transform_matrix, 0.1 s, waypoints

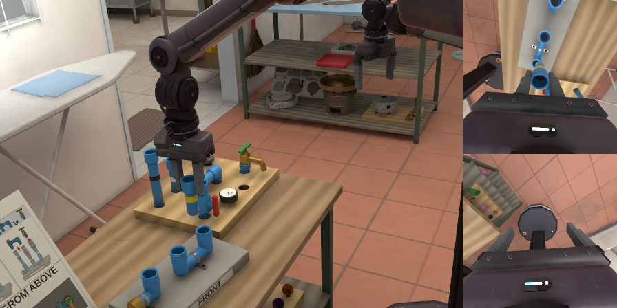R 371 -57 1015, 0 0 -100, 0 -100 0, 110. L 169 646 1014, 0 0 -100, 82 57 0, 34. Base. Camera -760 1041 1588, 79 -42 -45, -51 -86 -8
right matrix: 1.000 0.000 -0.002 0.371 0.000 -1.000 -0.002 -0.057 -0.002 0.002 -1.000 1.015; gripper: 0.110
left matrix: -0.570 0.821 -0.003 0.169 0.821 0.570 0.002 0.646 0.003 -0.001 -1.000 1.014; gripper: 0.034
base: 0.000 0.000 0.000

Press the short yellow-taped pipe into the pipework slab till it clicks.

right matrix: 1.000 0.000 -0.001 0.371 0.000 -1.000 -0.001 -0.058 -0.001 0.001 -1.000 1.014
left matrix: -0.583 0.813 0.003 0.147 0.813 0.583 0.000 0.686 -0.001 0.003 -1.000 1.011; gripper: 0.024
